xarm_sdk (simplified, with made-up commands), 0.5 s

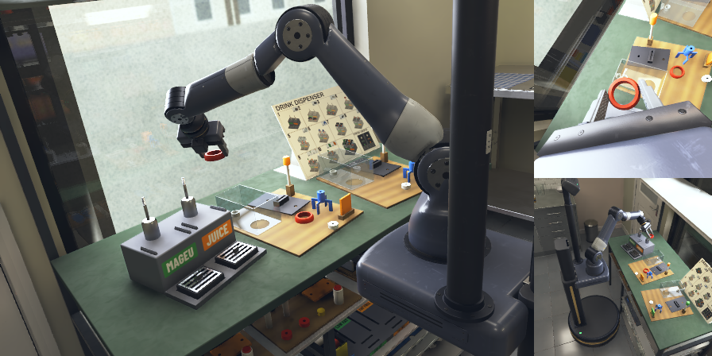R 652 160 270, 43 -51 -74, -76 -65 1, 56. Base. Camera -348 718 620, 75 -55 -37, -62 -77 -13
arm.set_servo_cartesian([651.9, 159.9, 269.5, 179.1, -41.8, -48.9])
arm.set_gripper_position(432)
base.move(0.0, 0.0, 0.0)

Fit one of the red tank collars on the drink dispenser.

arm.set_servo_cartesian([677.7, 254.3, 261.3, 179.4, -42.0, -46.2])
arm.set_gripper_position(356)
base.move(0.0, 0.1, 0.0)
